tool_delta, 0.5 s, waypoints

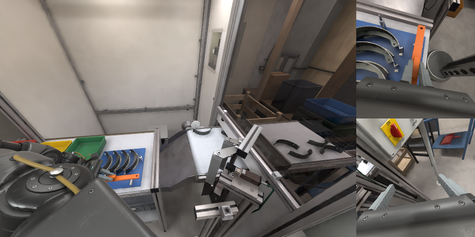R 461 624 -111, 48 50 72, 71 25 -65, 110. L -355 615 329, 66 75 7, 11 0 -99, 15. Base. Head 34 36. Camera 695, 0 58 81, 100 0 0

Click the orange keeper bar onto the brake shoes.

R500501500500500500500 L526405474500500500485 B500500500 E499500
